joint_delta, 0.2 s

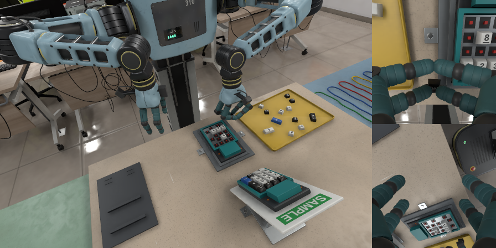R joints 117 63 -117 130 -82 81 88, 369 -215 134, 0 0 -100, -90 43 0, 70, tips 19 -43 131, 19 43 131, -19 43 131, -19 -43 131. L joints 94 26 -108 113 -104 73 -1, 414 42 48, 17 0 -98, -1 -100 -1, 0, tips 19 6 108, 19 -7 109, -19 -10 110, -19 10 109. Torso joints 699. Base. Camera 817 -248 543, -67 18 -72, 39 91 -13

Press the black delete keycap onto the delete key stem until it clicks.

R492502507500497502500500t500499499i500501500m500500500r500500500 L490416512436511503519500t500499499i500502499m500503498r500497498 B500500500
